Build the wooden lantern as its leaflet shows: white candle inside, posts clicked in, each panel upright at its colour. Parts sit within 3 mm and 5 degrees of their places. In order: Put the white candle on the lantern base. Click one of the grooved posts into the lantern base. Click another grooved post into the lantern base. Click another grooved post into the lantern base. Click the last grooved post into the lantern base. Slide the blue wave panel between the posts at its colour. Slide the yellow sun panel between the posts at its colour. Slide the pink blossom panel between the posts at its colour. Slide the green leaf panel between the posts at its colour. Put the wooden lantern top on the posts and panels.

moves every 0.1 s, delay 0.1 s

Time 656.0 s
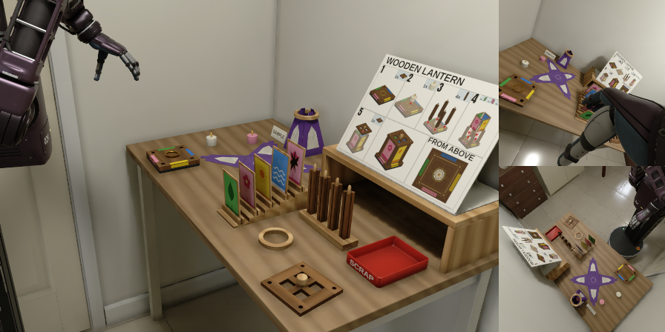C525 R415590572500600500597500523080t513490603i518589604m503590605r489590602l476588586e410519506

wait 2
Ri501500500r500491501l500498501
Rm501500500r500464495l502480506
Ri502500500m502500500r502446473l505455497
Rr502456456l506448473
Rl504466460
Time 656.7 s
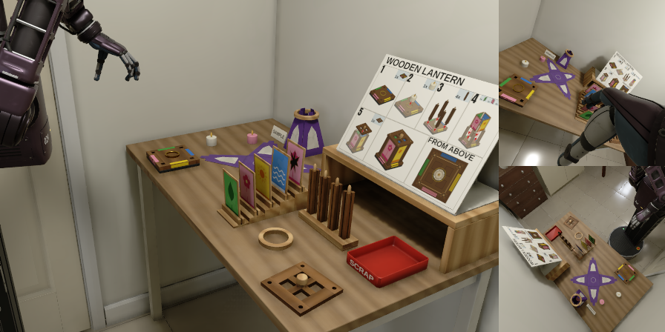C525 R415590572500600500597500523080t513490603i519589604m504590605r489554597l478567591e410519506

hold
Rl500500487
Rr500500498l501500498
Rr500500498l500500498 B503502505
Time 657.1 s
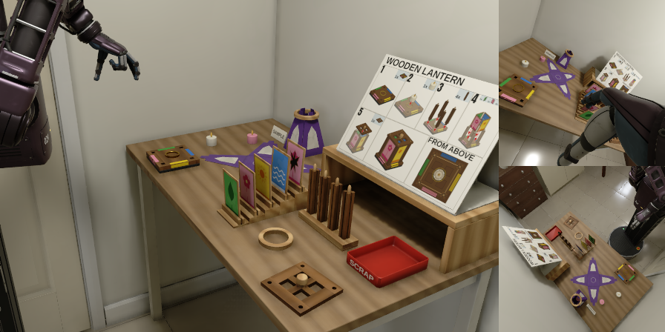C525 R415589572500600500597500523080t513489603i520589604m505590605r491533559l482532552e410519506

B511507517
Rr500500498 B521513534
Rr500500498 B530520549
B536525560
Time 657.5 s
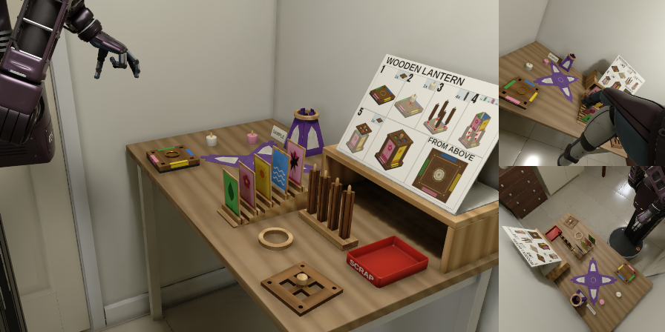C525 R415589580500600500596500530080t513489603i520589604m505590605r491533557l482533551e417519518

B540528567
B541529568
B539528565
B535524558
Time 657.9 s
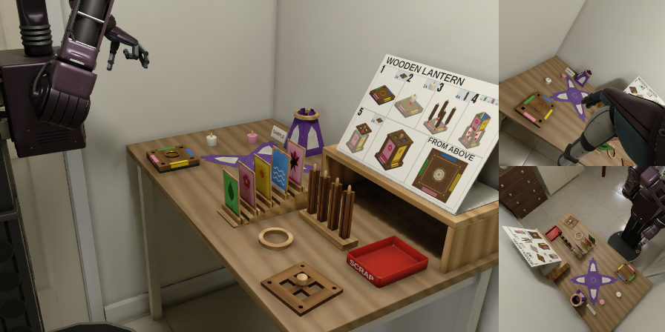C525 R416590604500600500589500546080t513489603i520589604m505590605r491533556l482533550e426519539

B528519547
B519513532
B509506515
hold
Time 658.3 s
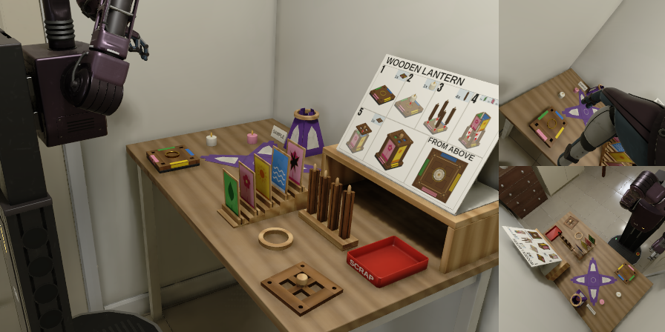C525 R412590624500600499581501558080t513489603i520589604m505590605r491533556l482533550e431519561

hold
hold
hold
hold
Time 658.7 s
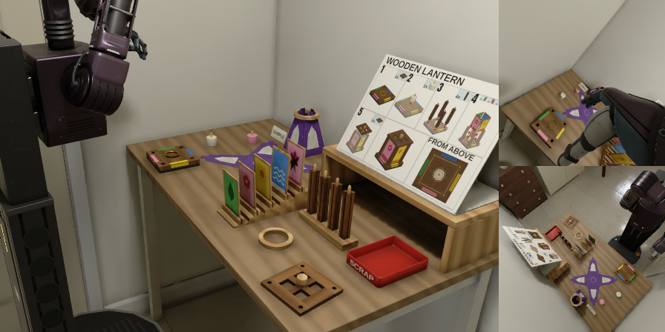C525 R411589623500600500581500558080t513489603i520589604m505590605r491533556l482533550e432519561

hold
hold
R506507504500499500500t500503501i500496501m500496500e510506507
R513516510500497500500t500512501i500485501m500488500e521515515
